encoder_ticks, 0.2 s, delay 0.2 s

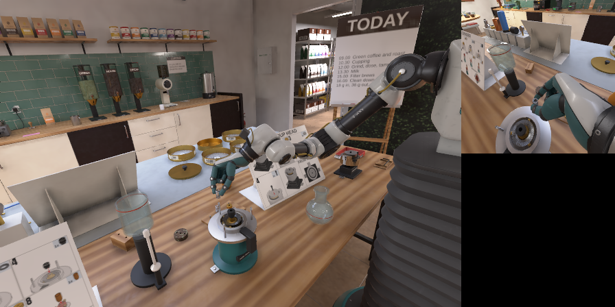R joints 9 38 99 8 -66 93, 535 -488 1019, 58 20 -79, 32 -95 0, 3, tips 15 34 124, 16 59 125, 6 44 70, -10 40 62, -22 40 56. Torso joints 430. Base. Camera 861 6 1380, -57 -73 -37, -77 64 -7
2156,2485,3177,2142,1299,3101,3,15,34,124,16,59,125,6,44,70,-10,40,62,-22,40,56,430,0,0,2048

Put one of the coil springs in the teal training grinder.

2153,2479,3169,2136,1310,3101,0,16,38,123,16,56,124,6,44,70,-10,41,63,-22,39,56,430,0,0,2048
